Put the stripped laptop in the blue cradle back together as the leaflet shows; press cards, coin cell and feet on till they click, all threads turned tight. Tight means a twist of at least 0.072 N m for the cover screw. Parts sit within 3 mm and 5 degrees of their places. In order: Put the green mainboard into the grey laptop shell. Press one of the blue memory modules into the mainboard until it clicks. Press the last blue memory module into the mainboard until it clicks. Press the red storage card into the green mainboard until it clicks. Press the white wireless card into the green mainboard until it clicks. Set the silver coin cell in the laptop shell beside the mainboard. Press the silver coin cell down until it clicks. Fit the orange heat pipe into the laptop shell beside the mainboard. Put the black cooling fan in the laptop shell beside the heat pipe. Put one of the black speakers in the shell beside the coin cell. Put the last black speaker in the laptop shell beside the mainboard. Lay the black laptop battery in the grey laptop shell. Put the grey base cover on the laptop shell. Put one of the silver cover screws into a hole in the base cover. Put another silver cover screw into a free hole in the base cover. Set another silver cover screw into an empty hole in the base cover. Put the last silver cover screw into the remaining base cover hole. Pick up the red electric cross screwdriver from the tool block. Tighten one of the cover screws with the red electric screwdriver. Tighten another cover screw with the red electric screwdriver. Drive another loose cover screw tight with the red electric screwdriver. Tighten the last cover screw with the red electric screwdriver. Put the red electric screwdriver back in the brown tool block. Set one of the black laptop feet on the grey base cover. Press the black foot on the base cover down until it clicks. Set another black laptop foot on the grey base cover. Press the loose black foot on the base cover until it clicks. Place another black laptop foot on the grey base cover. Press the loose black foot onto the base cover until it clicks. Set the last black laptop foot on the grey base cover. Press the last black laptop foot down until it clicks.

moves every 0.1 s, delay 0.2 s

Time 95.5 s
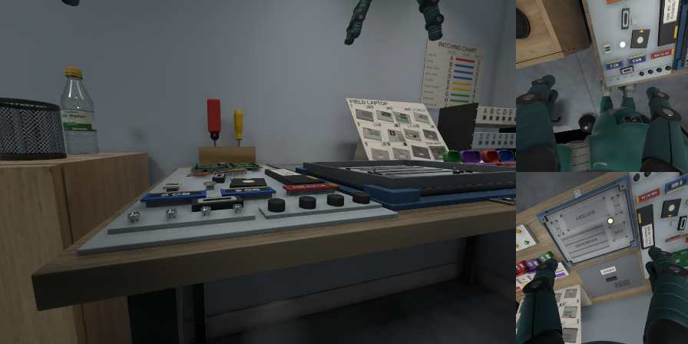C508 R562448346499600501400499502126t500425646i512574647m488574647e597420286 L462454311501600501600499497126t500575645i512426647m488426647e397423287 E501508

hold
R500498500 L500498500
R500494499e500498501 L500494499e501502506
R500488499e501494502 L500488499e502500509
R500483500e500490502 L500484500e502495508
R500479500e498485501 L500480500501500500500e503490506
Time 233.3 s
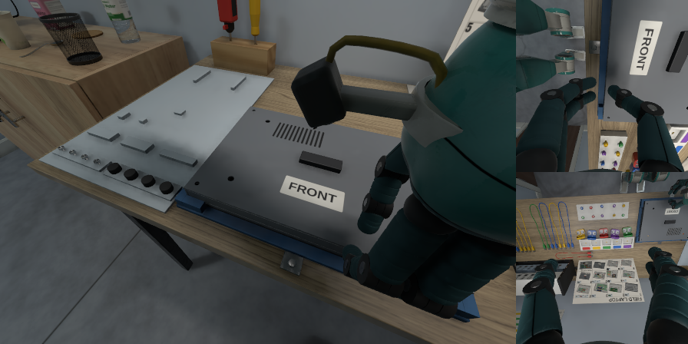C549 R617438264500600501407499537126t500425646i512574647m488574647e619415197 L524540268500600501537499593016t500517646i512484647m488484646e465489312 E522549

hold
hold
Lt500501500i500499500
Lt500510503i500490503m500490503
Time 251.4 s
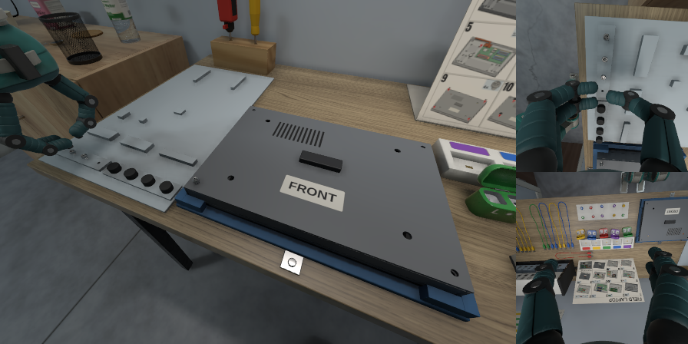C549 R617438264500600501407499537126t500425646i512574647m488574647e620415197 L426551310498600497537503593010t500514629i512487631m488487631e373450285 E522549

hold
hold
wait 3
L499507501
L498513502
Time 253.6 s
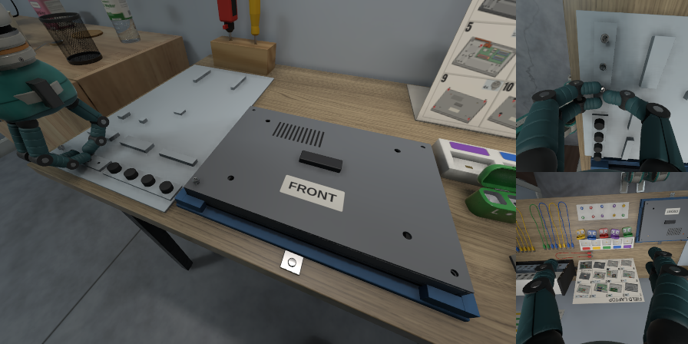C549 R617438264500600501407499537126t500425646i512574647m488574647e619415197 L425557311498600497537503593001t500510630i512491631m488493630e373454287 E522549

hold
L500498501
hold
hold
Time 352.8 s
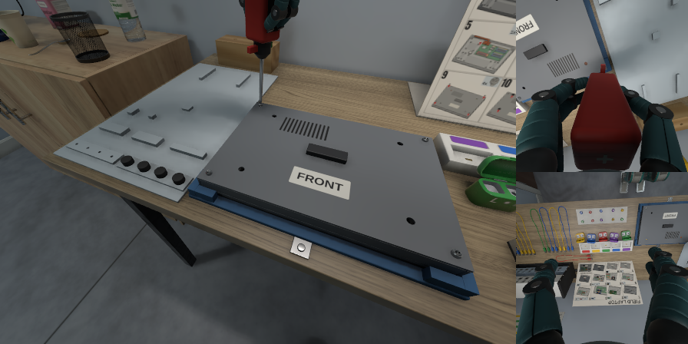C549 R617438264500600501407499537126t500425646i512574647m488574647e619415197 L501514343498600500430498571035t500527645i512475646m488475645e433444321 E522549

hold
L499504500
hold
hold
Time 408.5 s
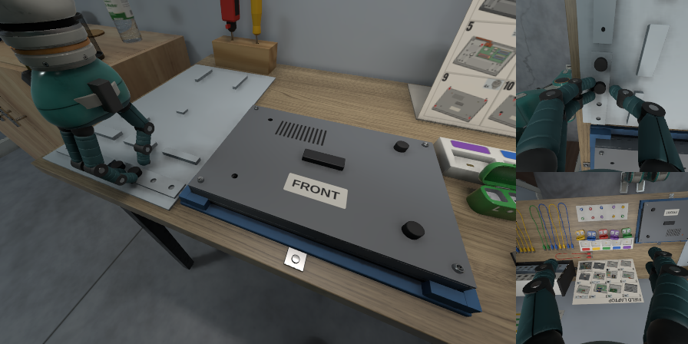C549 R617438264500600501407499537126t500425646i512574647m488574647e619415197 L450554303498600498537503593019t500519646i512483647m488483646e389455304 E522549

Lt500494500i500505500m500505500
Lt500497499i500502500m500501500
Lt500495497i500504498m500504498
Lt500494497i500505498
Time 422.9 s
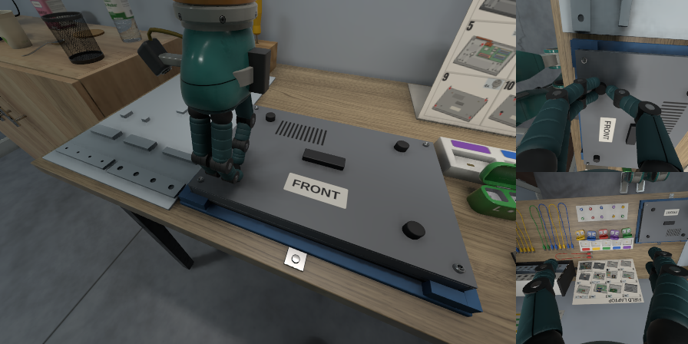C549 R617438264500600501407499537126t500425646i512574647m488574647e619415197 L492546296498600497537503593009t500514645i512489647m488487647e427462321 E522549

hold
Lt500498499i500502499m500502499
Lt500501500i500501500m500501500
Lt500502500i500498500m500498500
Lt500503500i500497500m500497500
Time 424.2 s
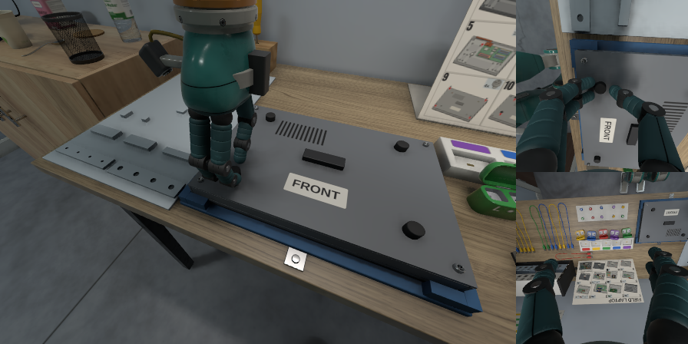C549 R617438264500600501407499537126t500425646i512574647m488574647e619415197 L492544296499600497537503593020t500519646i512482647m488482647e426461321 E522549

L495498486500499500500i500501499
L496502489
L498504494
hold
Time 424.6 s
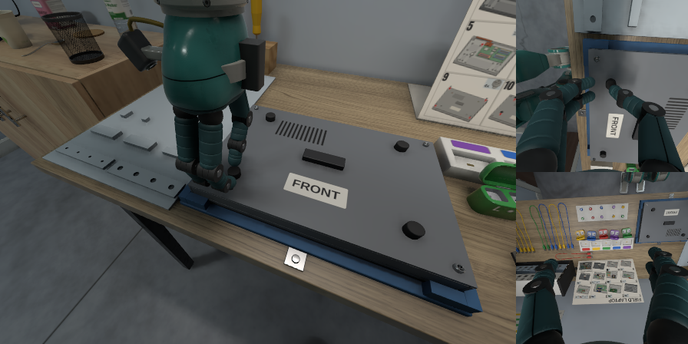C549 R617438264500600501407499537126t500425646i512574647m488574647e619415197 L490543291499600497537503593019t500519646i512483647m488483646e426461321 E522549

hold
hold
L500503500
L500507500
L500511499
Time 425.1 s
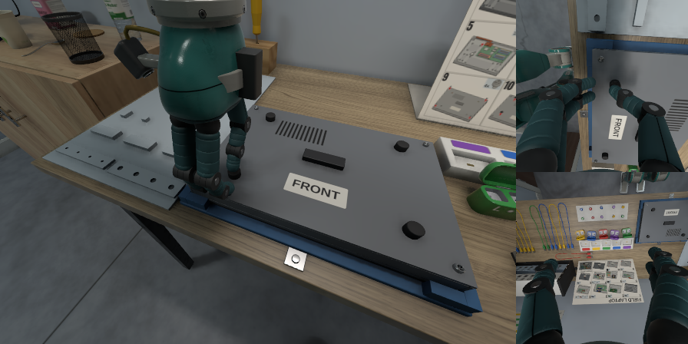C549 R617438264500600501407499537126t500425646i512574647m488574647e619415197 L490544291499600497537503593019t500519646i512483646m488483646e426462321 E522549

L499513498
L499513498
L498513497t500504503
Lt500506504
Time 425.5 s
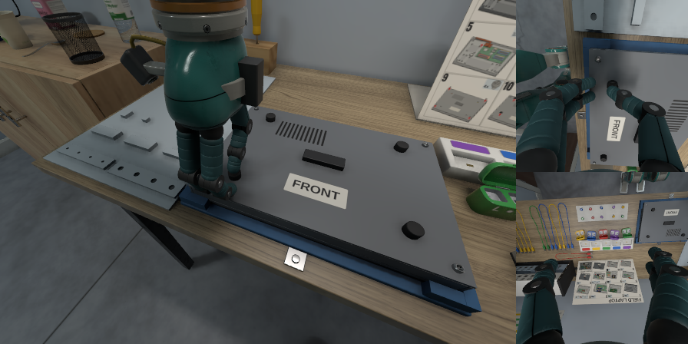C549 R617438264500600501407499537126t500425646i512574647m488574647e619415197 L491545292500600499536501593015t500515643i512483646m488483646e427463321 E522549

Lt500507505
L498513495t500508505
Lt500509506
Lt500510506
Lt500511506
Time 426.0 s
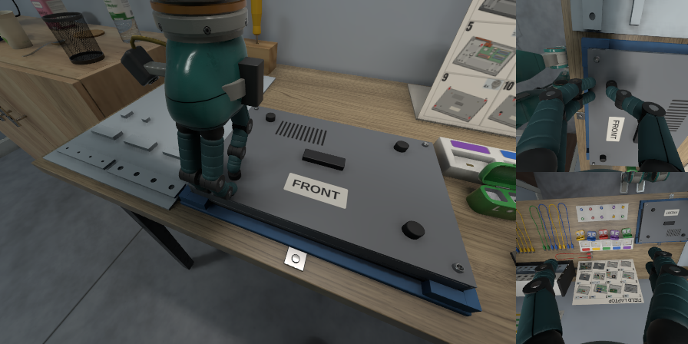C549 R617438264500600501407499537126t500425646i512574647m488574647e620415198 L491545292500600500536500593014t500514642i512483646m488483646e427463321 E522549

Lt500512506
L498510496t500512506
L498504497t500513506
L499497499
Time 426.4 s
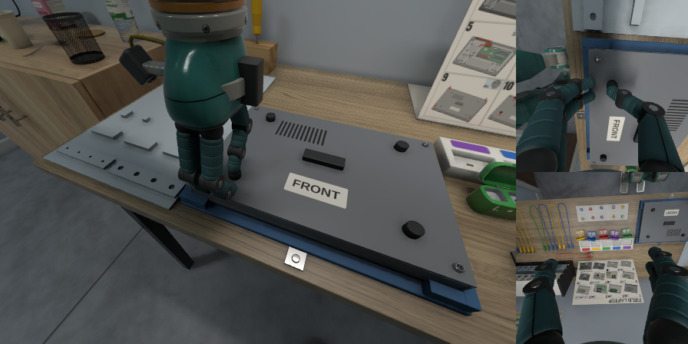C549 R617438264500600501407499537126t500425646i512574647m488574647e620415198 L490545291500600500536500593016t500516644i512483646m488483646e427463321 E522549

L500489501t500511504
L497477506t500507502
L491465511t500495498
L483461518500500500500t500498496i500493500m500493500e472467491
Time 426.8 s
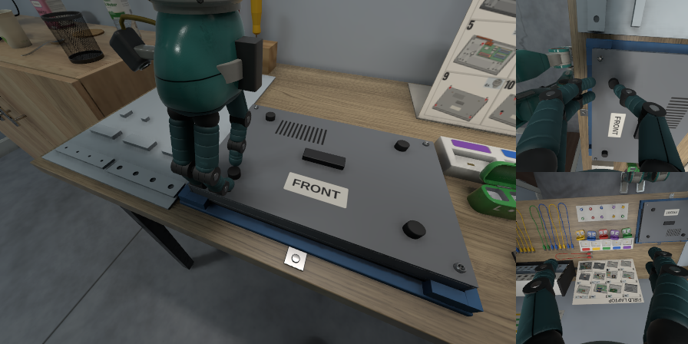C549 R617437264500600501407499537126t500425646i512574647m488574647e619415197 L490539292499600498537503593028t500528649i512483646m488483646e425459321 E522549

L474465527501500500500t500507496i500484500m500484500e461468485
L468470534501500500500t500518498i500477500m500477500e455474480
L465475536501500500500t500518499i500479500m500479500e455479477
L466479535501500500500
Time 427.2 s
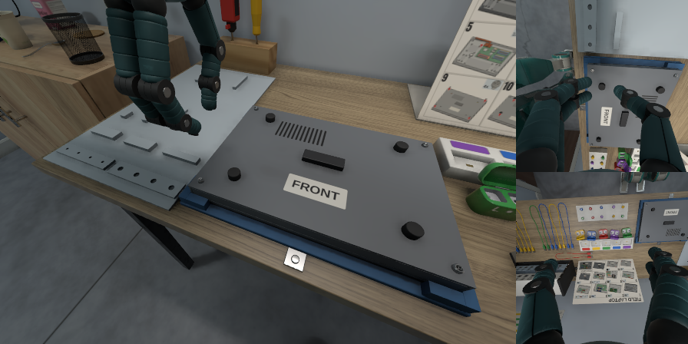C549 R617438263500600501407499537126t500425646i512574647m488574647e619415197 L479524303499600499537501593045t500532646i512470647m488470647e408447314 E522549

L469481532
L475485525501500500500m500498500
L483490517i500499500
L491495510
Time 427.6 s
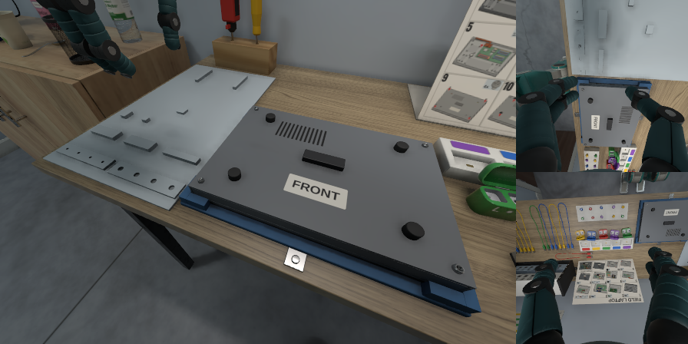C549 R617438264500600501407499537126t500425646i512574647m488574647e619415197 L467516315500600500536500593069t500543645i512457646m488457646e396442307 E522549

L497498504
L499500501
hold
hold
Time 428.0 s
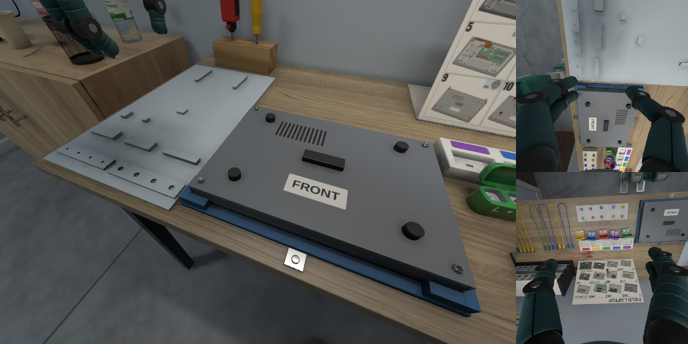C549 R617438264500600501407499537126t500425646i512574647m488574647e619415197 L463513318500600500537500593070t500544645i512457646m488457647e392440303 E522549

hold
hold
hold
hold
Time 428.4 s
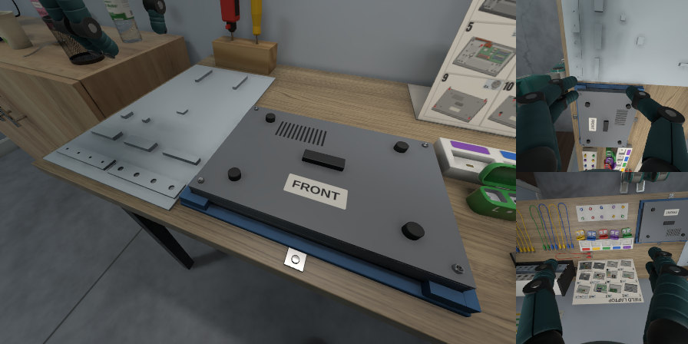C549 R617438264500600501407499537126t500425646i512574647m488574647e619415197 L463514318500600500536500593070t500544645i512457646m488457647e392440303 E522549

hold
hold
hold
hold
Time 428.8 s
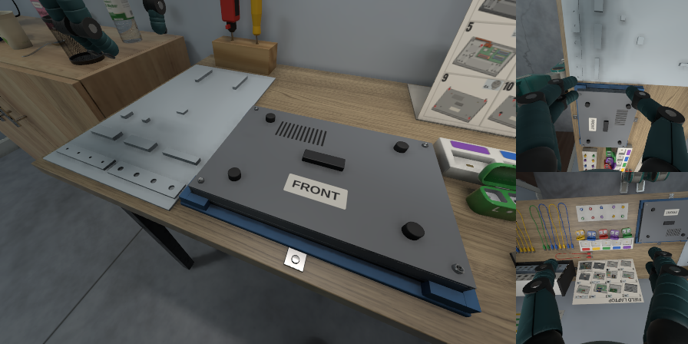C549 R617438264500600501407499537126t500425646i512574647m488574647e619415197 L463514318500600500536500593070t500544645i512457646m488457647e392440303 E522549

done
